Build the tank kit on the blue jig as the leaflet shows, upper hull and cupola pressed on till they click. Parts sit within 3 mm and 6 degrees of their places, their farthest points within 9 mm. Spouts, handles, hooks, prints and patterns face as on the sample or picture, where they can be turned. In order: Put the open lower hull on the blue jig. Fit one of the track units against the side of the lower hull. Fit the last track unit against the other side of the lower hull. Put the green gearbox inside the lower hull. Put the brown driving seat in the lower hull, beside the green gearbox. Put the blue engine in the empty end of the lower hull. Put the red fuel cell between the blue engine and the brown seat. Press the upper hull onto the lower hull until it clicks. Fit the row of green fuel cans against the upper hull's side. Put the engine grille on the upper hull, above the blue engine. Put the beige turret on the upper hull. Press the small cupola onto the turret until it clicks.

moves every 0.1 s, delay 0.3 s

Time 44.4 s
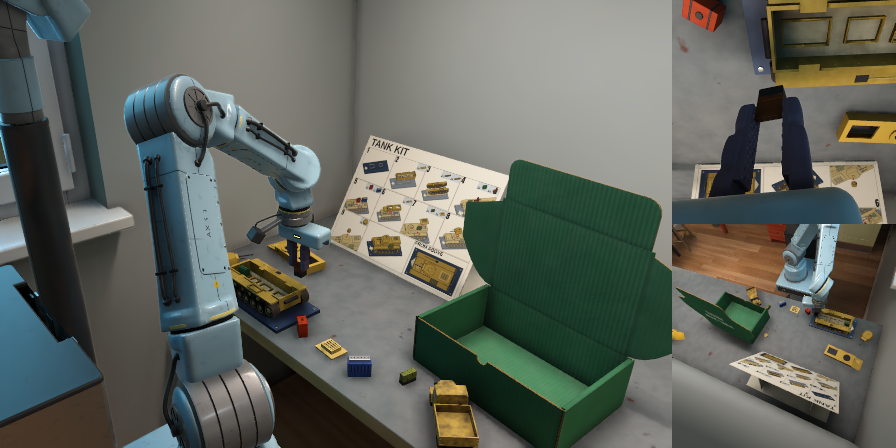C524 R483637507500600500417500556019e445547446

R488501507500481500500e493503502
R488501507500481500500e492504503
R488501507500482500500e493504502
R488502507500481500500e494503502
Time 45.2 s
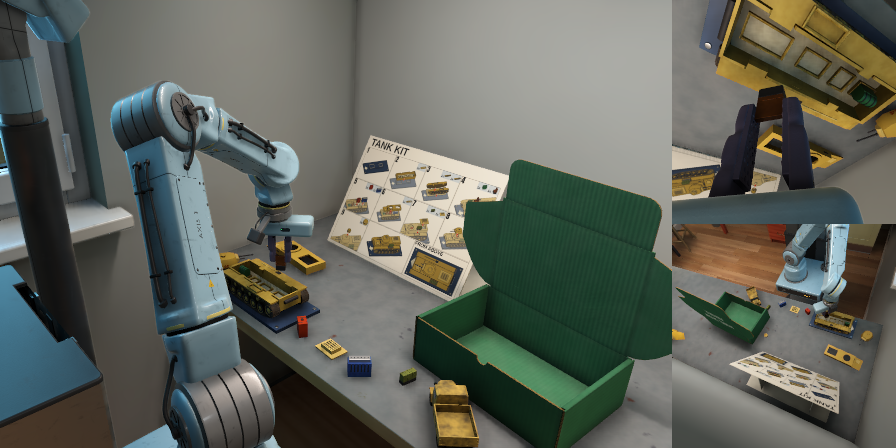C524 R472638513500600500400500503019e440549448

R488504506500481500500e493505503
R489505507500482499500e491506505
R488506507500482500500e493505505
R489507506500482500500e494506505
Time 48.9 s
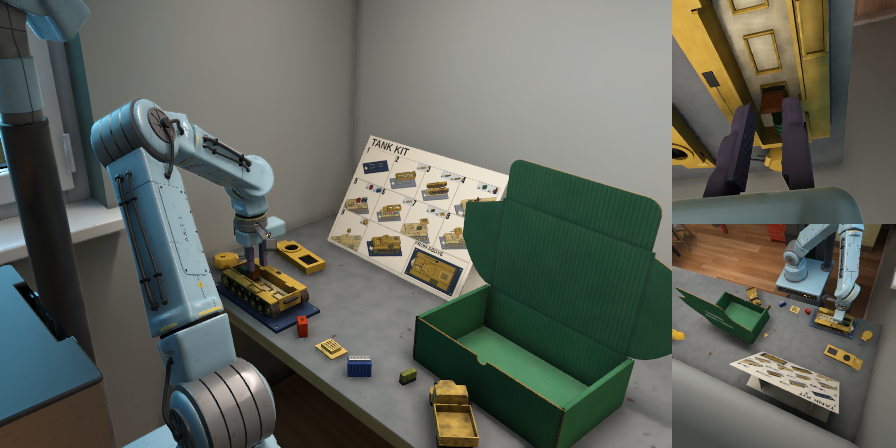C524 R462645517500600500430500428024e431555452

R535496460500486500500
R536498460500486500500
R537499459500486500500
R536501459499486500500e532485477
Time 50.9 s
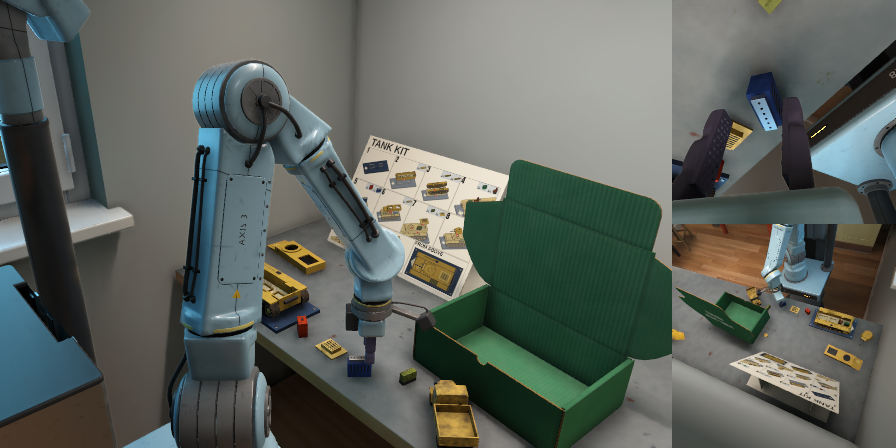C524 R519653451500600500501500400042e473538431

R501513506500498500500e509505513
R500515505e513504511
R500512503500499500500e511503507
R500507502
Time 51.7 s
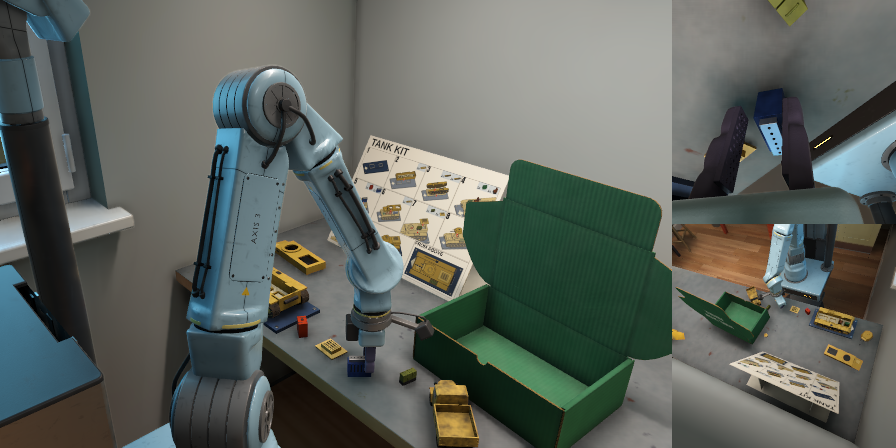C524 R519660454500600500503500400029e478540437

hold
hold
R500500500500500500496
hold
hold
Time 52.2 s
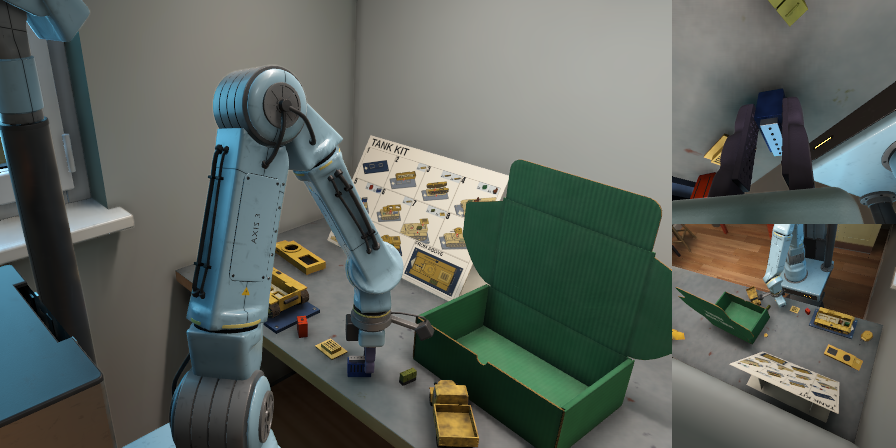C524 R519660454500600500503500400020e478540437

R500498501
R499495501
R498488503500501500500
R495481505500503500500
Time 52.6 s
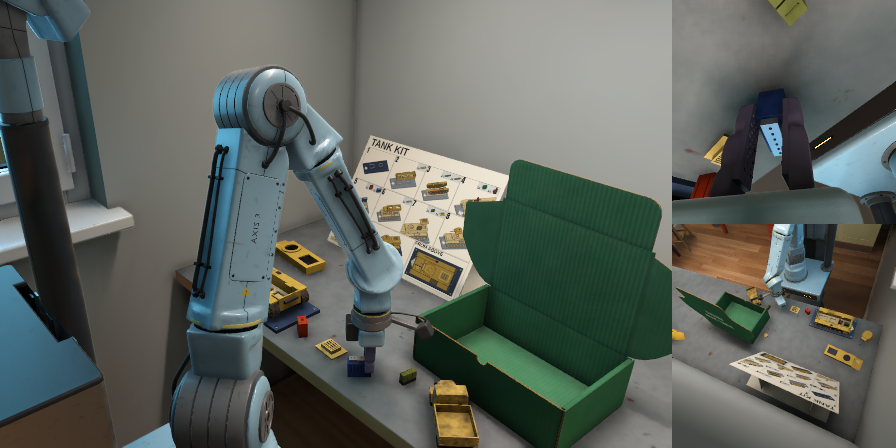C524 R519660454500600500503500400019e478540437

R489473511500506500500
R484469518500509500500
R478469525500512500500
R473472530500515500500
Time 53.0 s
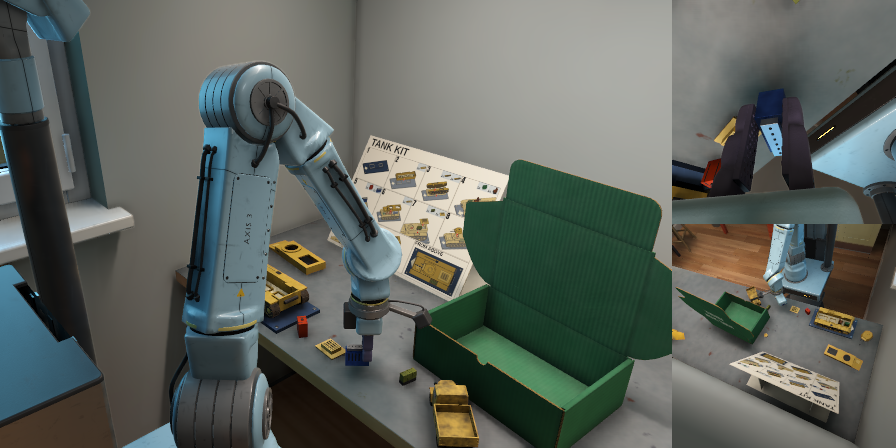C524 R517654456500600500500500400019e474538433

R470476533500517500500e490497488
R470480534500518500500
R470485534500518501500
R469490534500517501500e477505515
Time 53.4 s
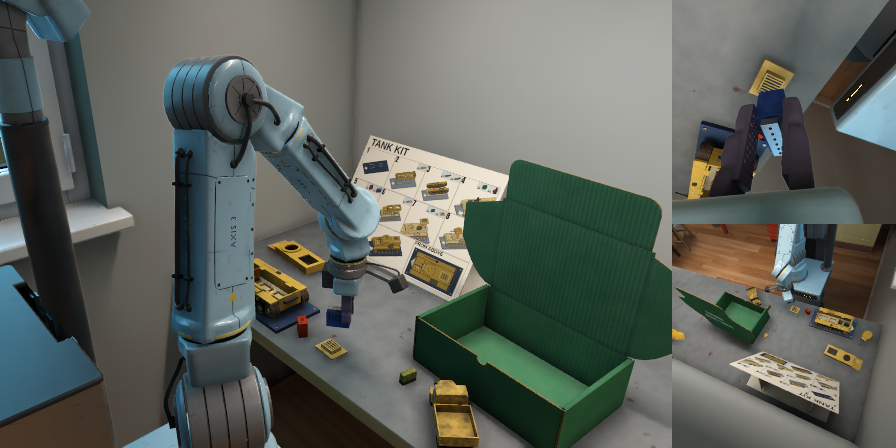C524 R507641467501600500481500402019e467535423

R469494535500517500500e474507520
R469498535500517500500
R470504534500518500500
R471511532501517500500
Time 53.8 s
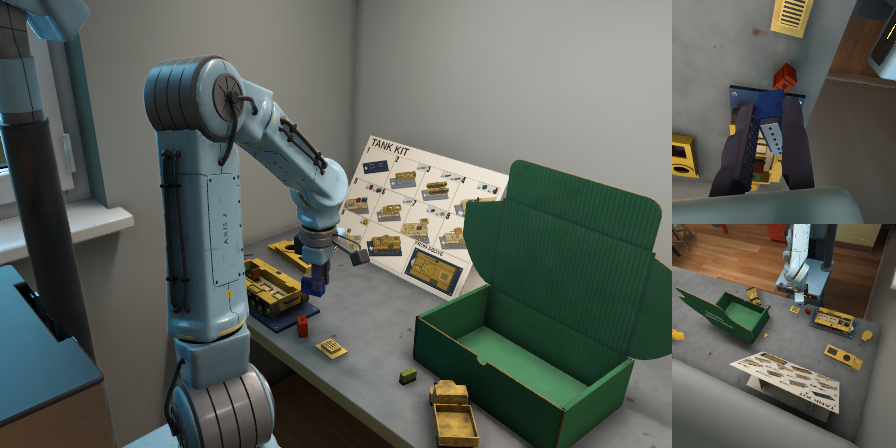C524 R493635484500600500453500412019e457537427

R475519528501514500500
R480524523500511501500
R487525515500507501500
R493522508501504500500
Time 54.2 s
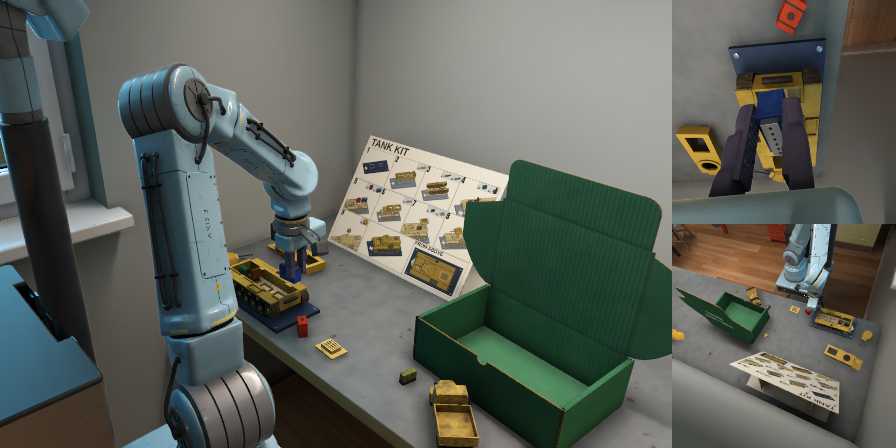C524 R480639498501600500433500426019e445543439

R497515503501502500500
R499508501500501500500
R500504500
hold
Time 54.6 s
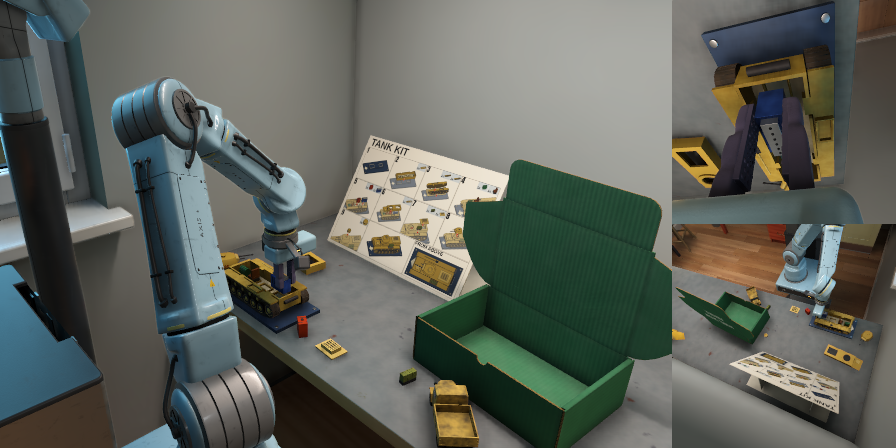C524 R476648502500600500428500431019e441548446

hold
hold
R500501500
R500504500
R499506500
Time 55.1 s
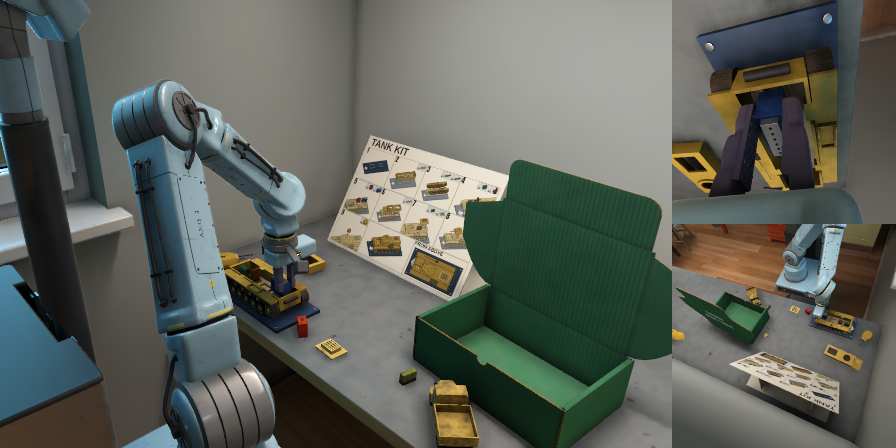C524 R476649502500600500427500431019e440549448

R499507500
R500507500
R500506501
R500505500e494505504
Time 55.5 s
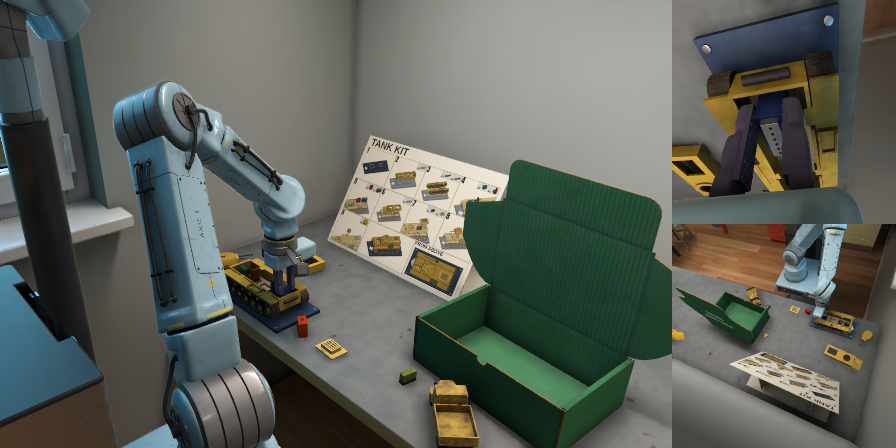C524 R476651502500600500427500431019e440549449

R500505501500500499500e491506505
Re494504503
hold
hold
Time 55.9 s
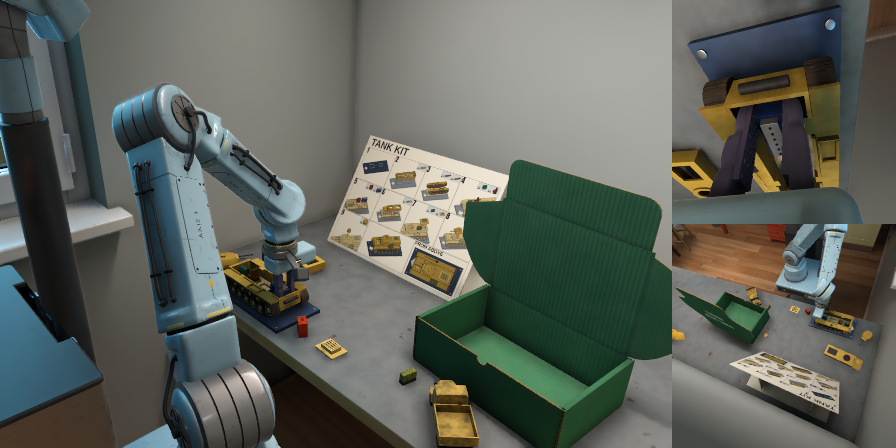C524 R476653502500600500427500431019e439550450

hold
R500502501
R500501501500500500510
R500501501500500500504
hold
R500498500
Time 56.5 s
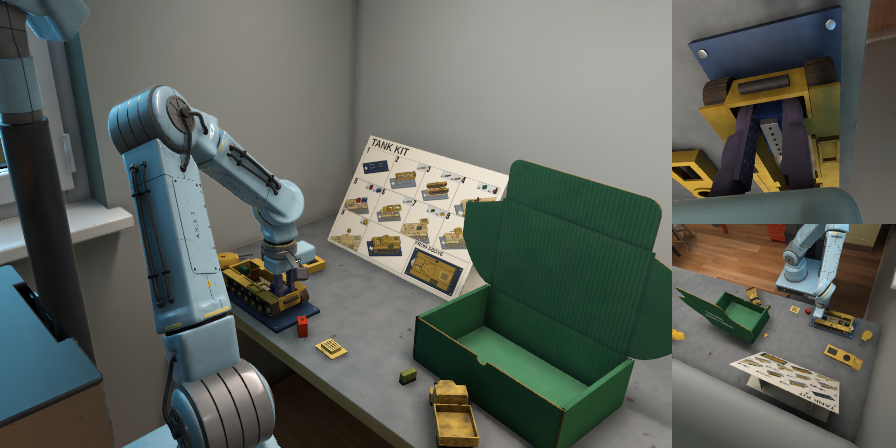C524 R476653502501600500427500431019e438551451

R499496499
R499493499
R500491499
R500491500500499500500
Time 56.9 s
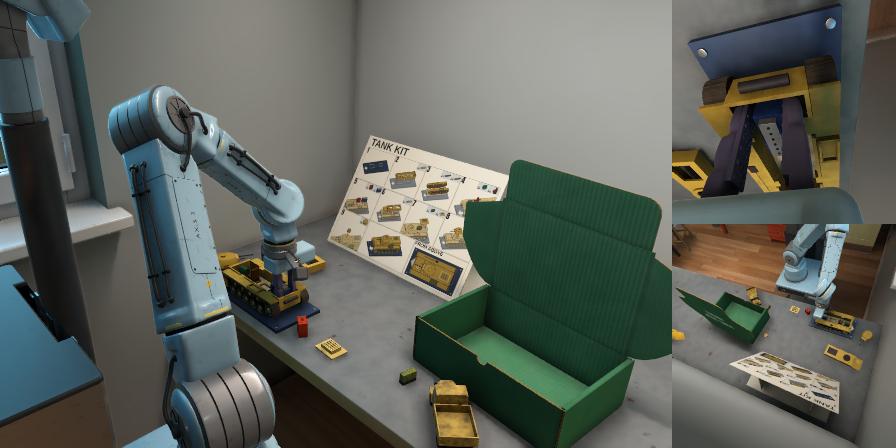C524 R476653503501600500427500431023e438551451

R501492499499498500500
R502490496498495499500
R504488493498492497527
R505489490497488496500
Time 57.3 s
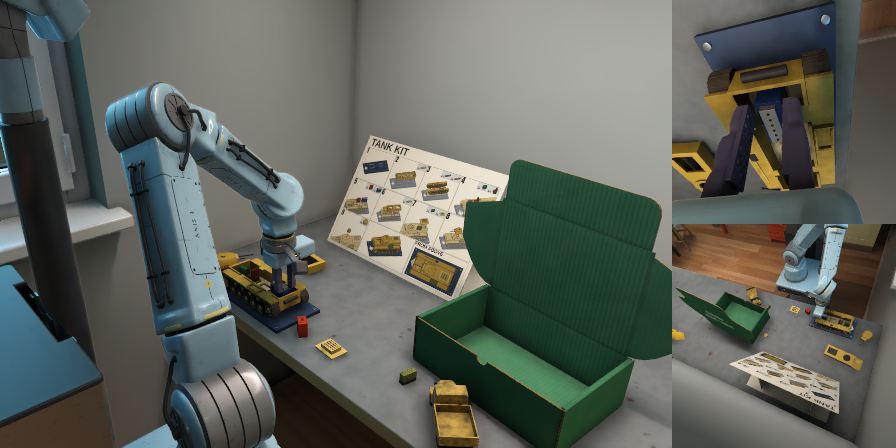C524 R476649502501600500428500431023e438550448

R506492488496486495500
R507495487496485495500
R507498487496484494500
R508500488497484494500
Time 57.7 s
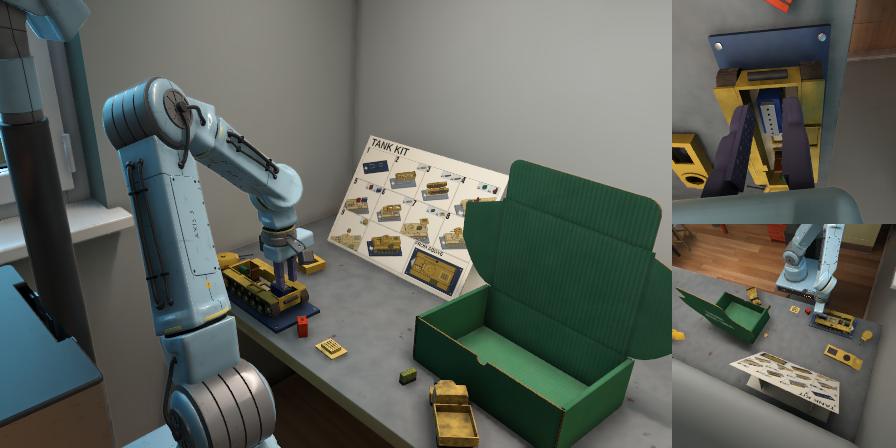C524 R478645499506600496438500421023e439547444

R507501488497484494500
R508502487497484494500
R507503488498485493500
R508504489499485493500
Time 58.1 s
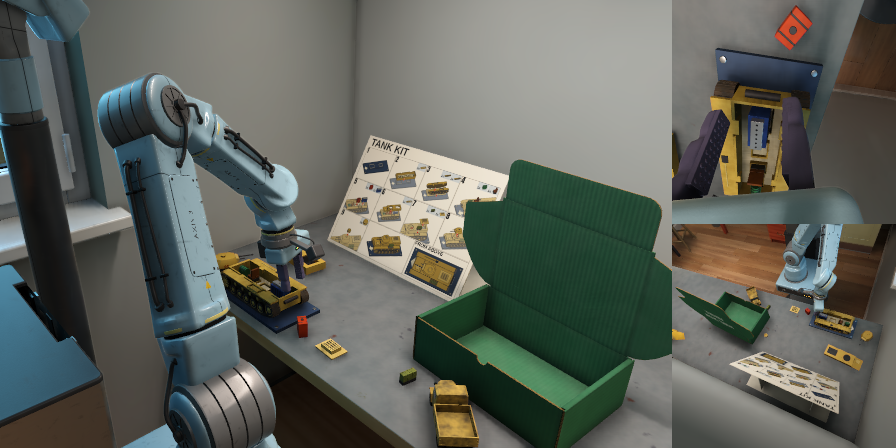C524 R481644493515599493459500409050e439545440

R507505488499484493500
R507506488499484493500
R507506489499485493500
R507507489499485494500
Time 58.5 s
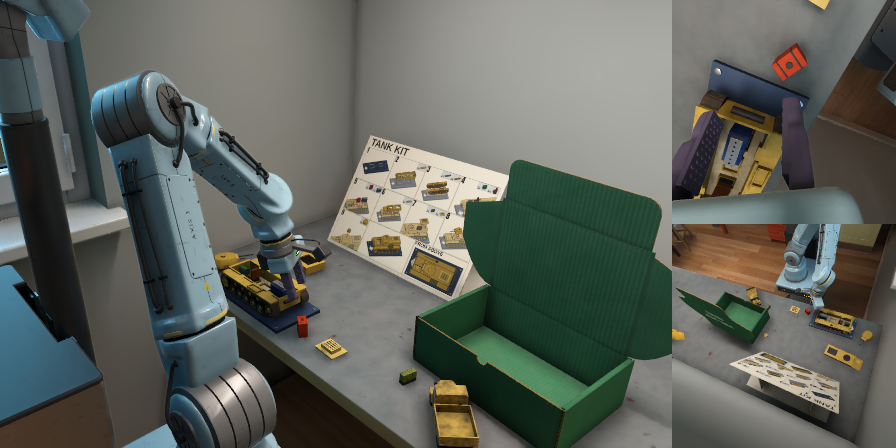C524 R484645488526596496481501402050e439544437

R507509489500485494500
R507511490501486494500
R505511492501488495500
R503509495500492496500
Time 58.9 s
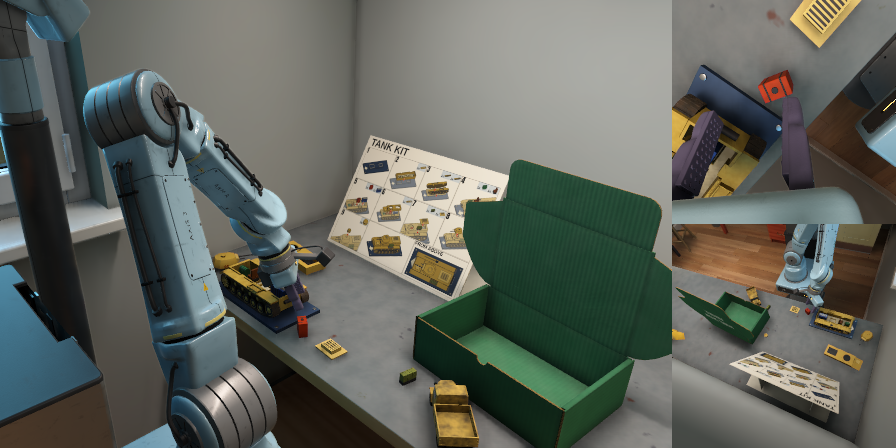C524 R487648483536593502505500400050e438543434

R502507497500496498500
hold
hold
hold
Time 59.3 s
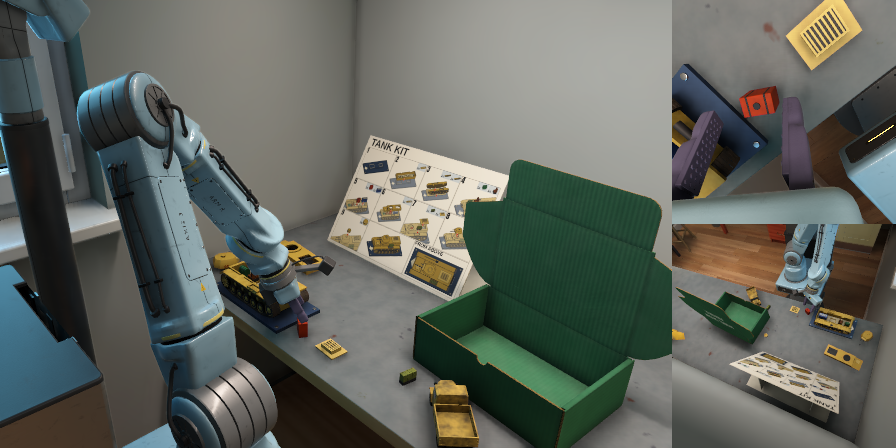C524 R489652480541591508520500402050e435544434

R500503502500500500487
R500506504
R500510506500501500500
R500514507
R500514505500501500500
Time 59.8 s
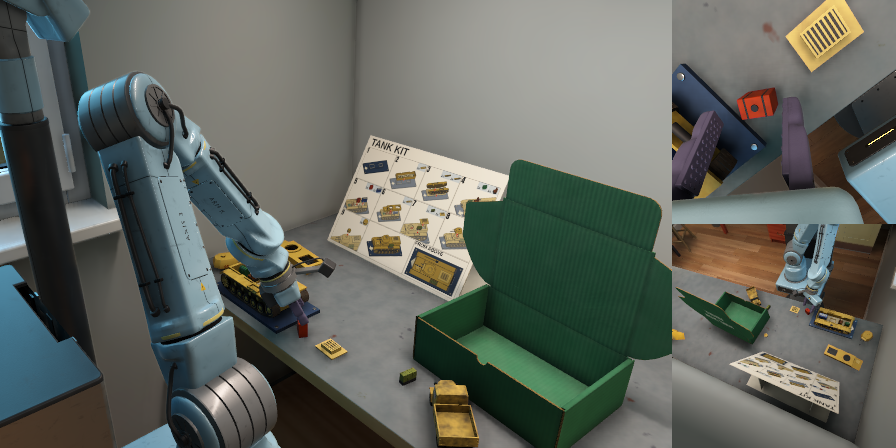C524 R489654480541591509521500402044e435545436

R500512503
R500508501
R500505501
hold
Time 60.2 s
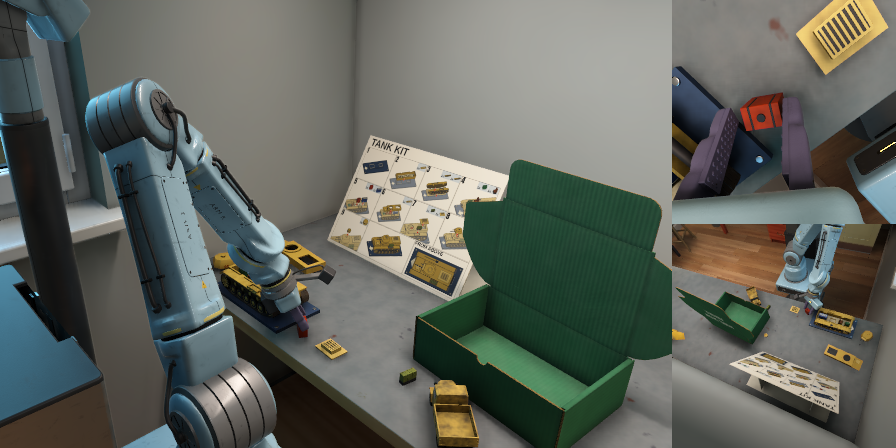C524 R489659483542591508520500402037e434547442

hold
R500500500500500500488
hold
hold
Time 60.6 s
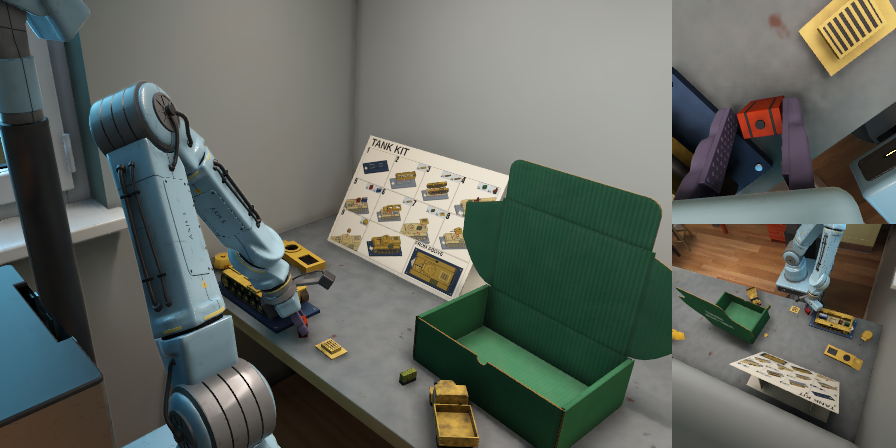C524 R489661483542591508520500402037e434549444

hold
R500500500500500500496
hold
hold
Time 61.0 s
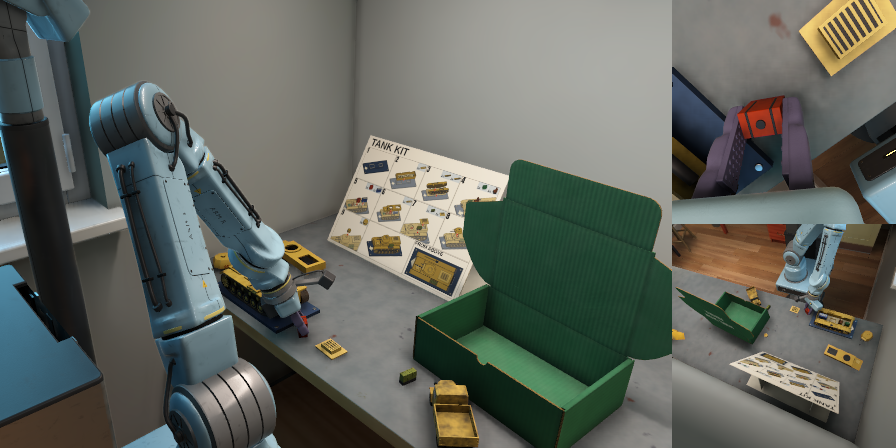C524 R489661483542591508520500402028e434549444

R500498500
R500495501
R499488501500500502500
R498481503500499503500
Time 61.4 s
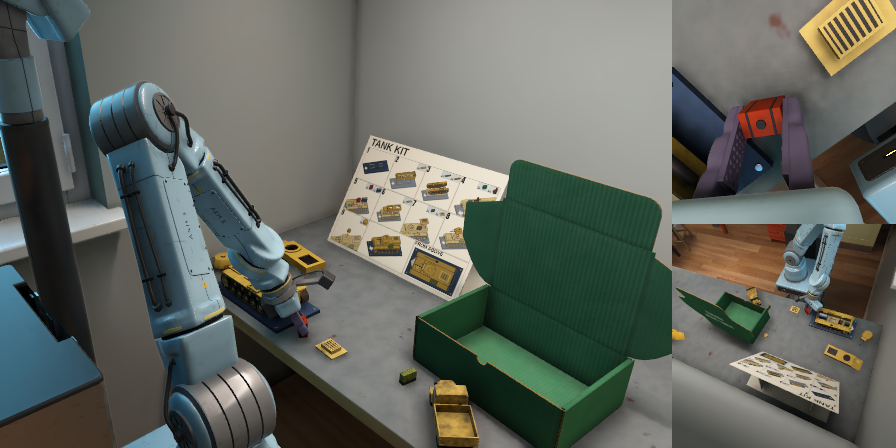C524 R489661483542591508520500402027e434549444

R495473506499496505500
R491468511498494506500
R487467518498491506500
R483470524498488506500
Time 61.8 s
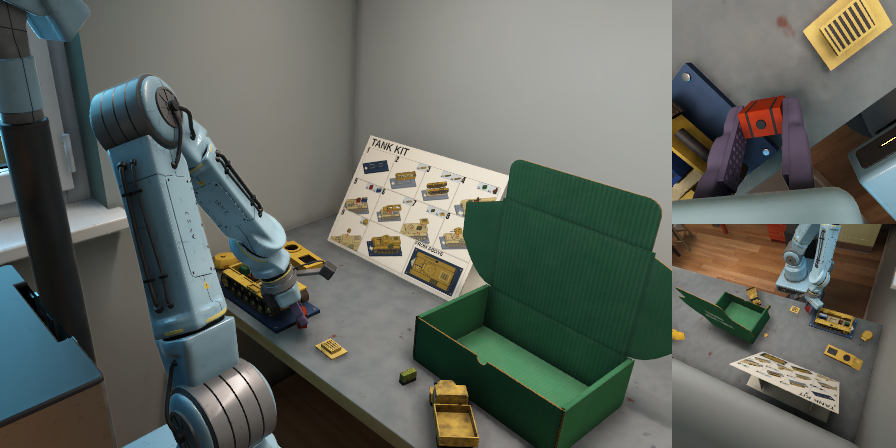C524 R488653485537592509522500402027e439543436

R481477529498485504500
R480485532499484502500e497502505
R479493533500484500500e490506512
R479500532501484499500e486509515
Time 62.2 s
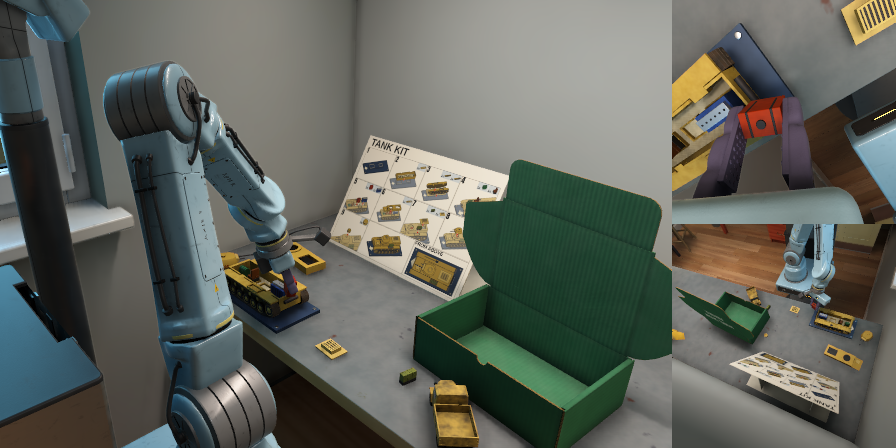C524 R483641493529595511535500407027e446539429

R481507530503485497500e482511516
R483511527504487495500e482512516
R488514521505489495500e484511514
R492515515505493495500e485510511
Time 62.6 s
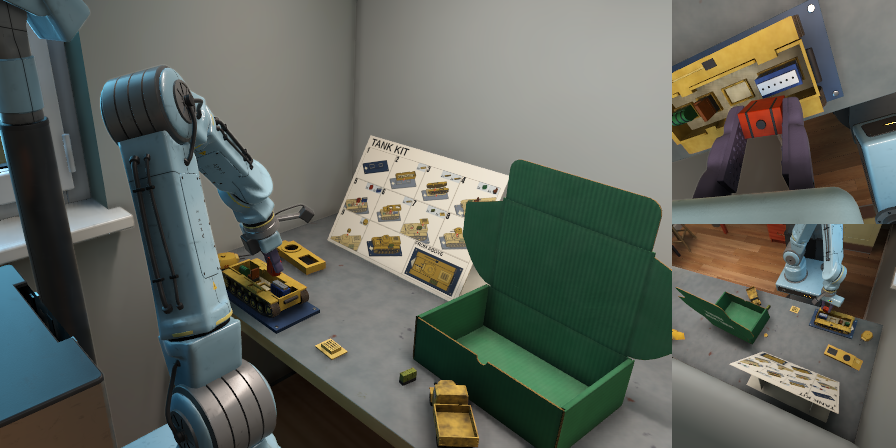C524 R474639507526595518557500418027e443541434

R496511508504496496500e488507507
R499507503502498497500e493504504
Re497502502
R500501500
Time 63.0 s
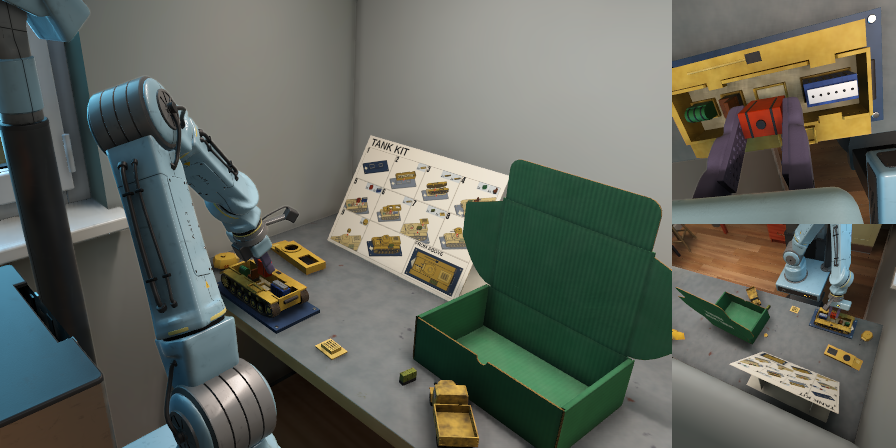C524 R469646515530591528568500427027e434547440

hold
hold
R500505500501500500500
R500509500
R500512500
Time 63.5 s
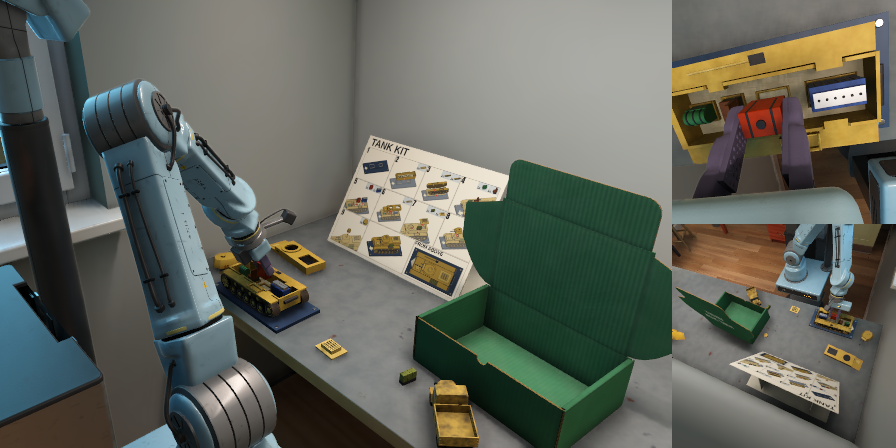C524 R469646515531591529568499427027e433547441

R500513500
R499512501
R499509501
R500507500
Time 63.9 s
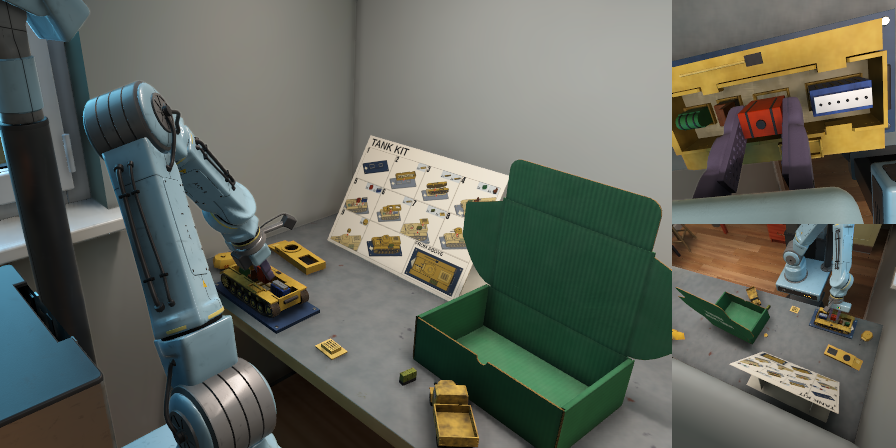C524 R469650515531590529568500427027e432549444

R500505500
R500505500
hold
hold
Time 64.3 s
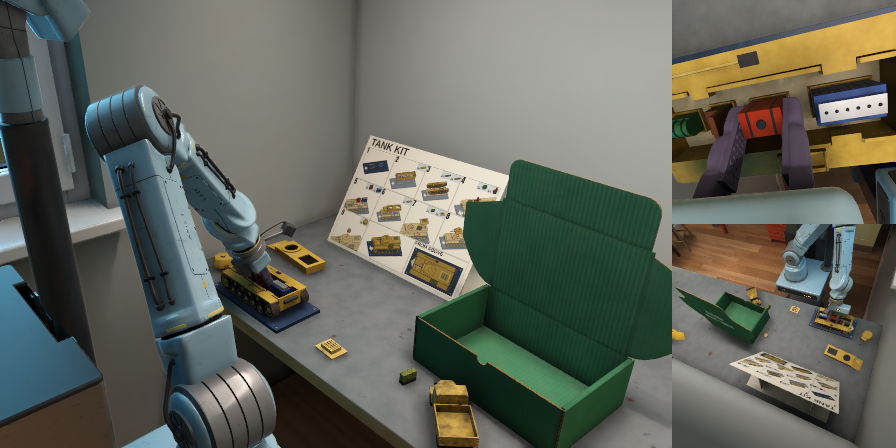C524 R469653515531590530568500427027e432550445

R500502500500500500510
R500502500500500500504
R501500500
R501497500
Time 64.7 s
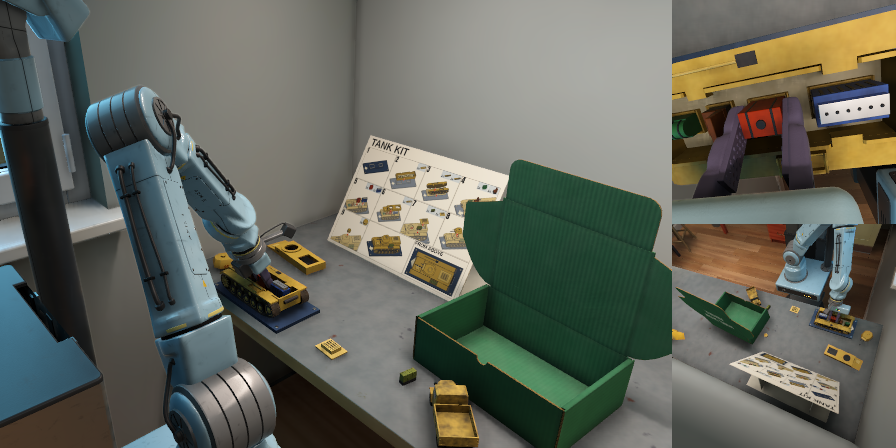C524 R469654515531590530568500427027e432551446

R501492499
R500486499
R500486500
R501489502
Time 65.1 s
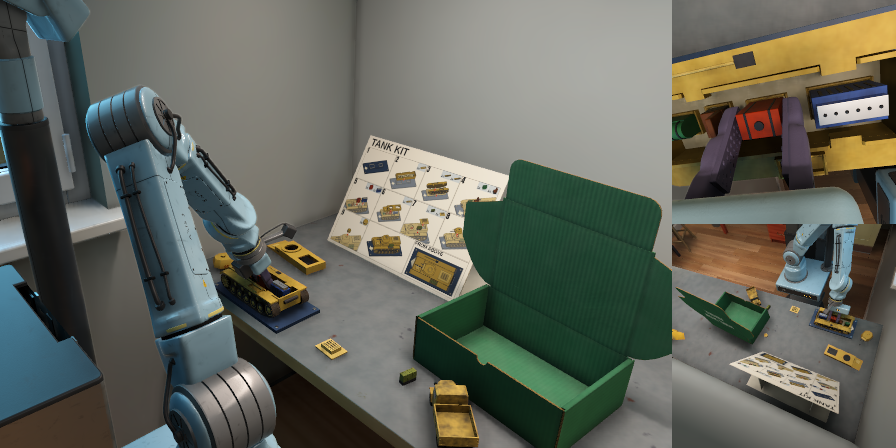C524 R469654515531590529568500427031e432550446

R502490506500498499500
R504486512502497497500
R507484519506496495540
R509486524509495492540
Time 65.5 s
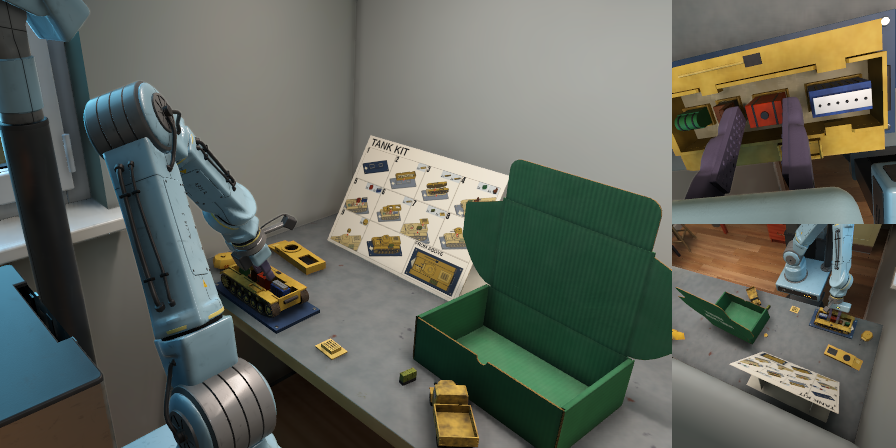C524 R469649515531590530568500427031e433548442

R510490528511494489540
R510493529513493488500
R510496528513493489500
R510497528513493490500
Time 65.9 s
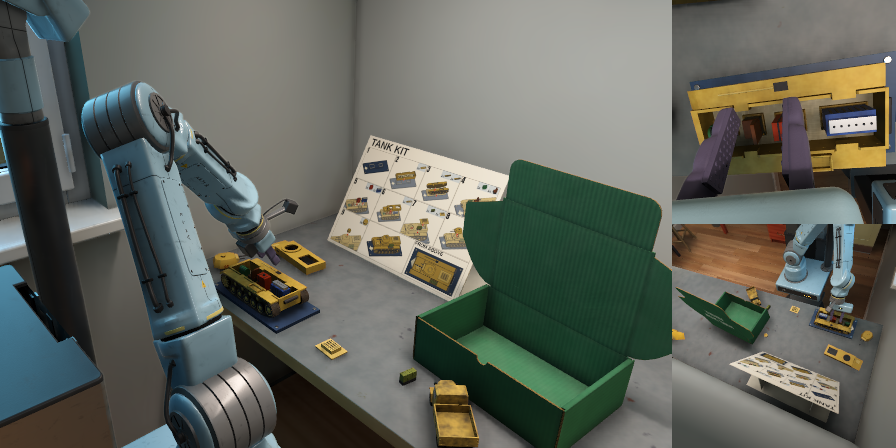C524 R472643523536585538573500431041e432549442

R509498528513491490500
R509499527513490491500
R509501527513490492500
R508501528513489493500
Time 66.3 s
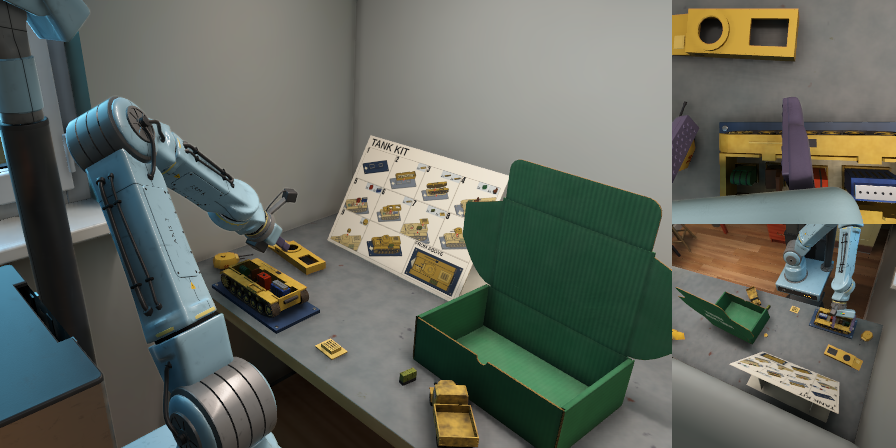C524 R476641535544570557579500439072e423556448

R508502528513488493500e503519525
R508503527512487494500
R508504527511486495500
R506505526509484497500
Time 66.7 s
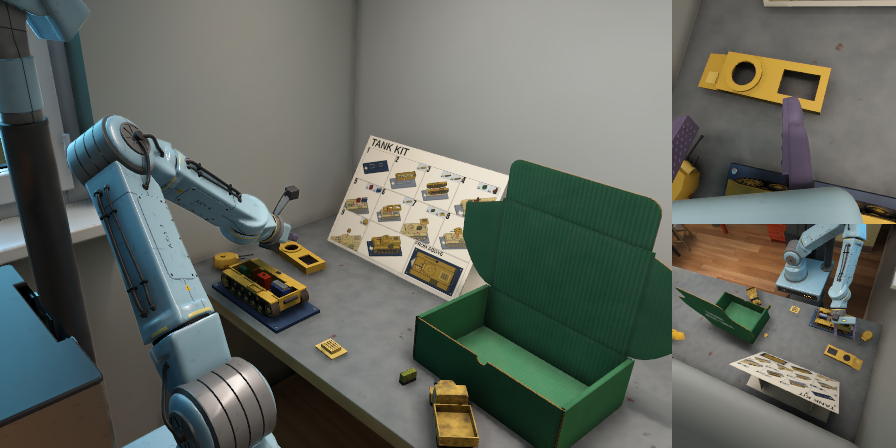C524 R480641549540550577589500454072e420567459

R505505524507483498500
R505506522505483499500e525512523
R503507520503482499500e522515522
R502508517500481500500e521515520
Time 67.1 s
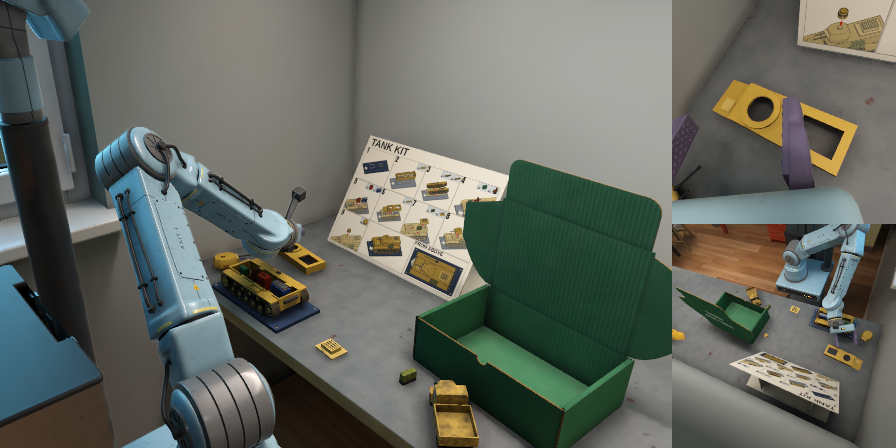C524 R484643560524535590597500474072e428572470

R502507514498482500500e520513518
R502507512497483500500e518513516
R501507510495482499500e516514515
R501508508493483498500e514515514
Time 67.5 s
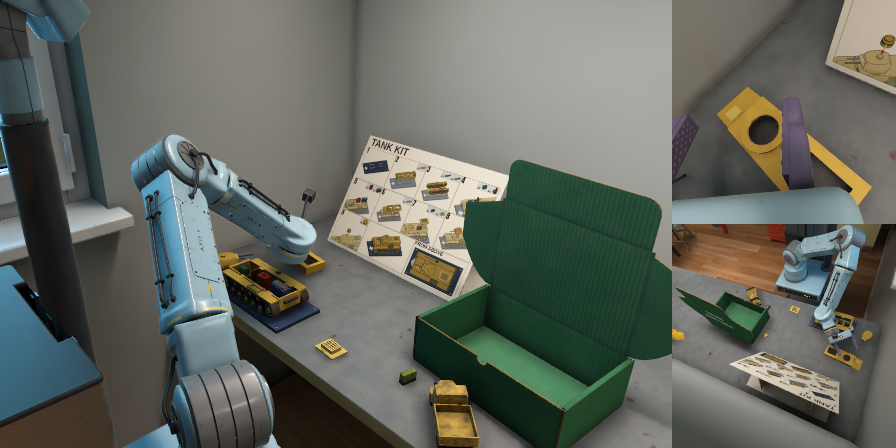C524 R485646568500533594600500501072e437579479

R500508506492484498500e514512511
R499508504491484497500
R499507502491484496500
R499506501491485496500
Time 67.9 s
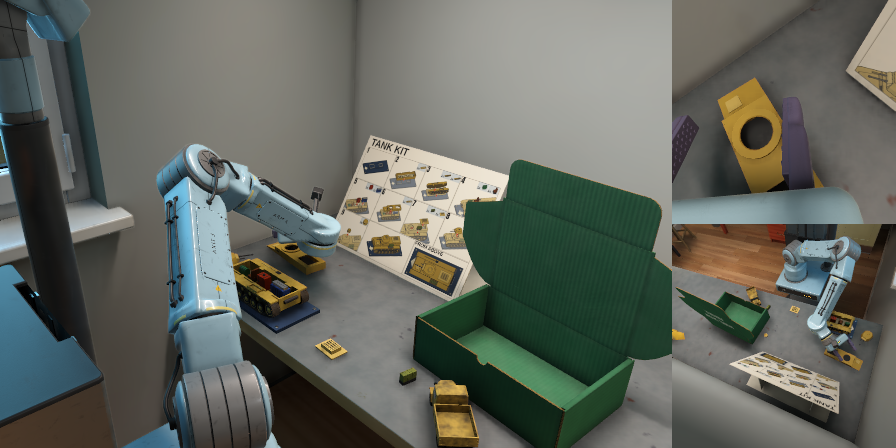C524 R485649572479539590597499523072e442583484

R499506501490486495500
R500506500490487494500
R500506499492489495500
R500504499495493497500
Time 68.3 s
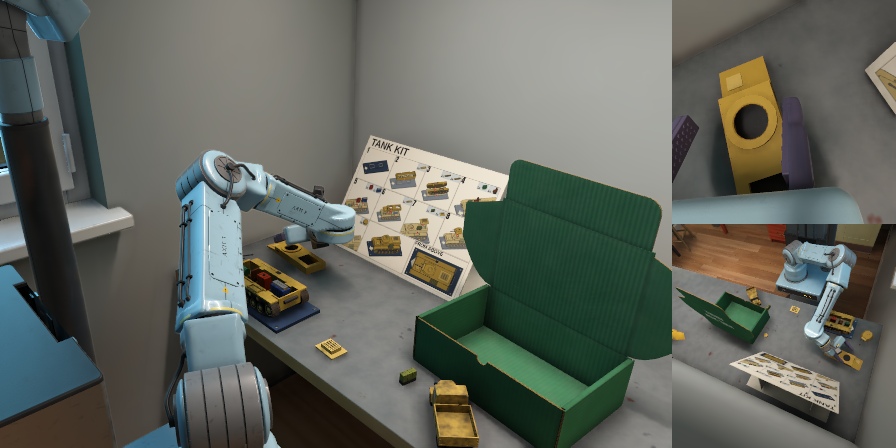C524 R485652573462552576589499545072e449587487

R499501500497496498500
R499500500
hold
hold
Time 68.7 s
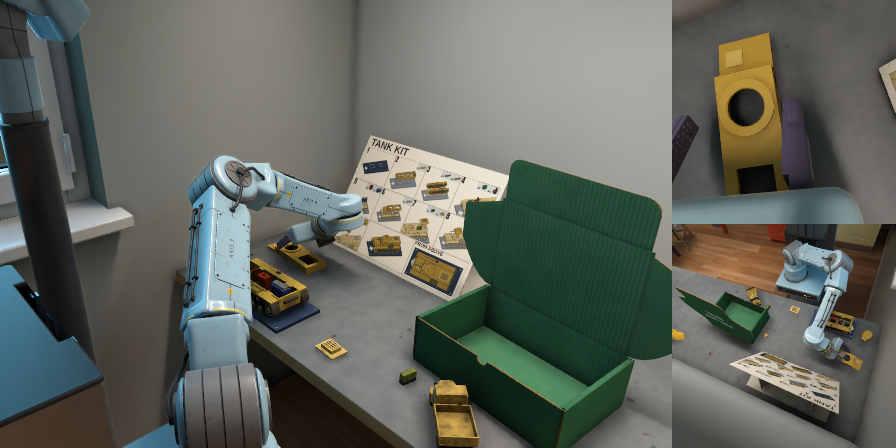C524 R485654573455563563581500559072e452590489

hold
R499505499500500501493
R498509498
R497514498
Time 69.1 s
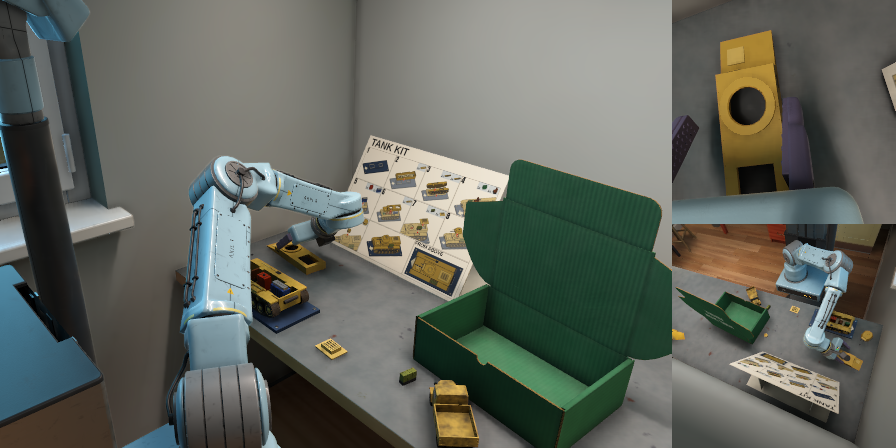C524 R485654573454564561580500560072e453590490

R497515499
R498513499
R499507499
hold
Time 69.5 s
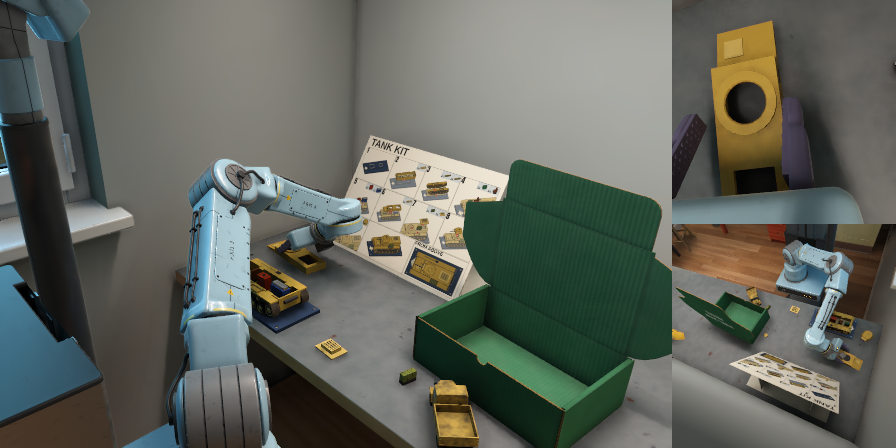C524 R484659572454564561580500560065e452591490

R500501500
R500500500500500500485
hold
hold
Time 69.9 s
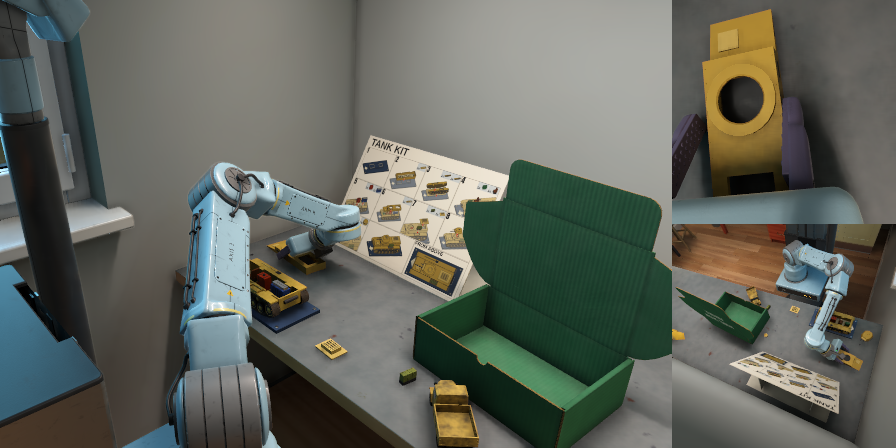C524 R483661572454564561580500560065e452593491

hold
hold
hold
R500500500500500500490
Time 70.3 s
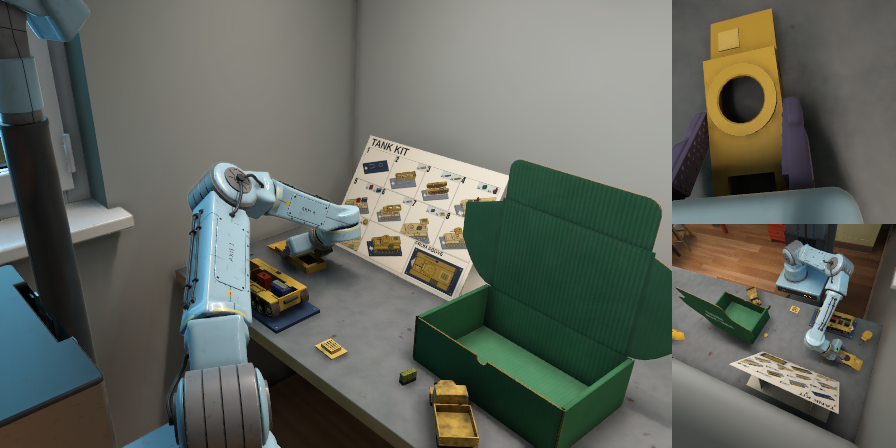C524 R483661572454564561580500560056e452593491

hold
hold
hold
hold
R500498500
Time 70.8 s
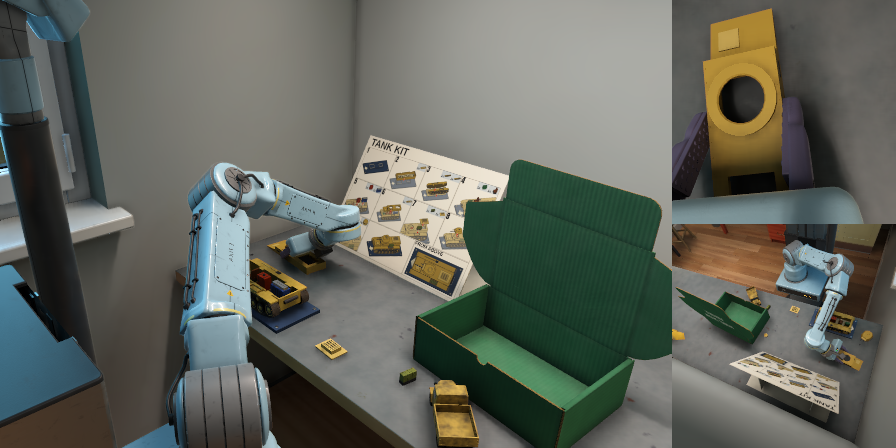C524 R483661572454564561580500560055e452593491

R500495499
R499488498
R498481495
R496474489500499500500
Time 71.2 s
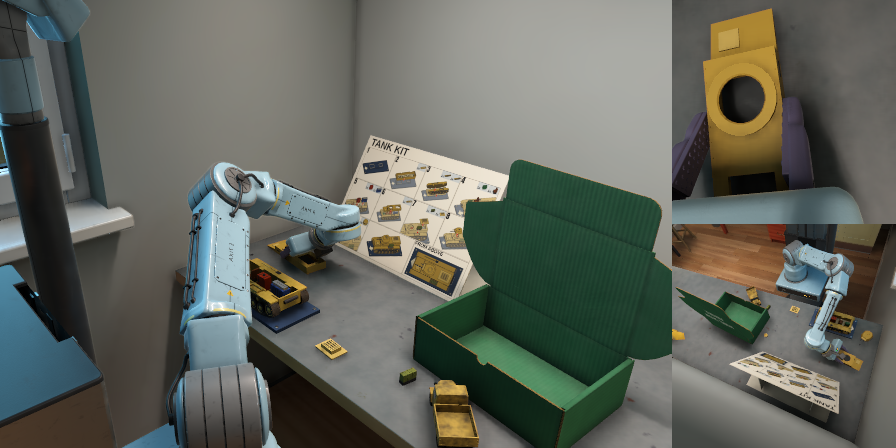C524 R483661572454564561580500560055e452593491

R495470481
R492469472500498500500e491467479
R489473464500497500500e489465475
R488480459500497500500
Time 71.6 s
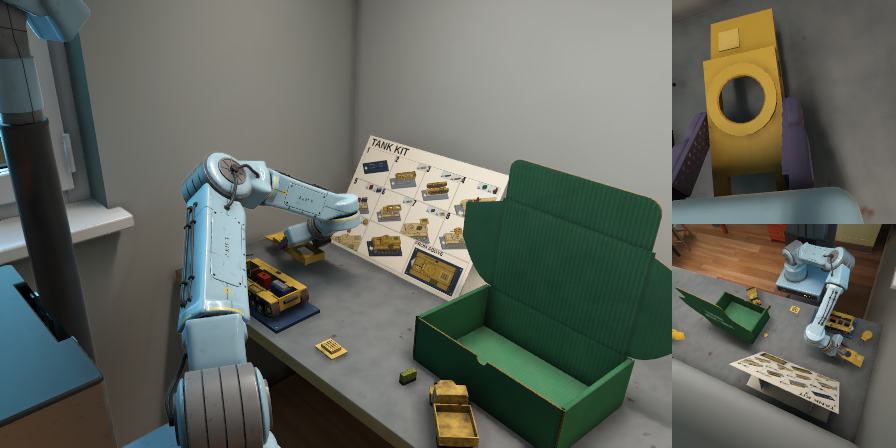C524 R482652569453564561580500561055e450588488

R487487456500497500500
R486492453499497500500
R487497454499497500500
R487502456500497500500
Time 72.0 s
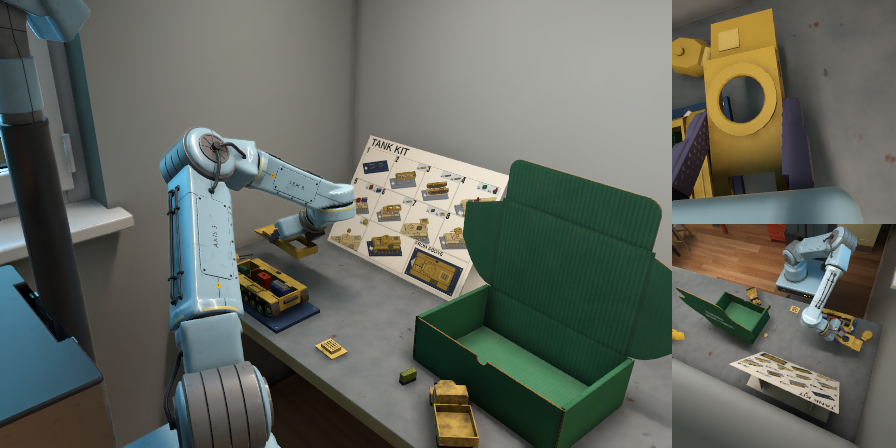C524 R477642553451564560577500563055e445574478

R488505459500497500500
R490508467
R493510476499498500500
R496509486
